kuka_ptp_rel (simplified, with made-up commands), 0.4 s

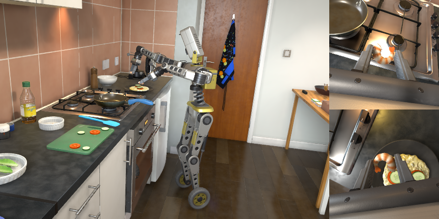R joints 103 50 -81 89 -91 91 27, 539 -264 183, 34 7 -94, 21 -98 0, 41. L joints 102 59 -91 115 -117 52 46, 551 172 187, 77 -31 -56, -37 -93 0, 43. Torso joints 485. Base. Camera 1046 2241 618, -30 -91 -29, -95 30 6

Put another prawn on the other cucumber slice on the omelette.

R: GRIP(40.2)
L: GRIP(41.7)
SET_base({forward 0.0, left 0.0, turn_left -10.12})
